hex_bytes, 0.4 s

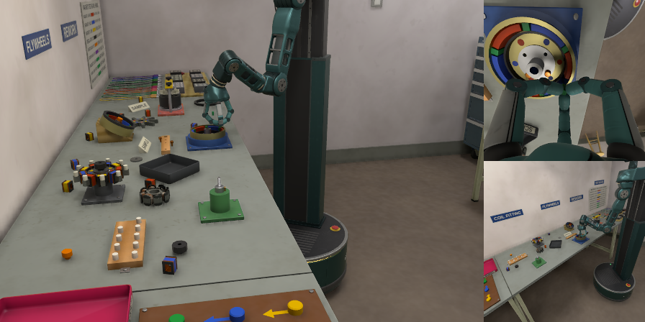R -89 467 1672, 10 99 -4, 93 -11 -36, 6, tips 0 -11 135, 10 6 135, -10 6 135. Base. Camera 1321, -1 34 94, 100 2 0

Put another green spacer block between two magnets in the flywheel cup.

8088098BF8028057B9FFF800800800800800800800800800800800800
